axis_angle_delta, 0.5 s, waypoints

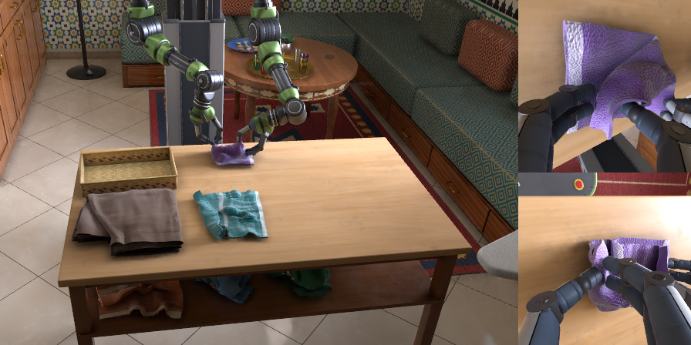R 354 28 62, -1 37 -93, -2 93 37, 1, tips 0 -11 146, 12 6 147, -12 7 147. L 392 137 41, -7 -52 -85, -11 -84 52, 22, tips 0 21 145, 12 -18 146, -12 -19 146. Base. Camera 2165 -214 1036, -83 19 -52, 20 98 5

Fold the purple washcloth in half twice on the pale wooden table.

right position: 0.0 0.0 0.1; gripper: 0.0; thumb: 0.0 0.8 -0.3; index: 0.0 -0.6 -0.3; middle: 0.0 -0.5 -0.2
left position: 0.1 0.8 0.0; rotation: 0.99 -0.13 0.00 11.7; gripper: 3.6; thumb: 0.0 0.8 0.1; index: 0.0 -0.8 0.0; middle: 0.0 -0.7 0.1
base: 0.0 0.0 0.0
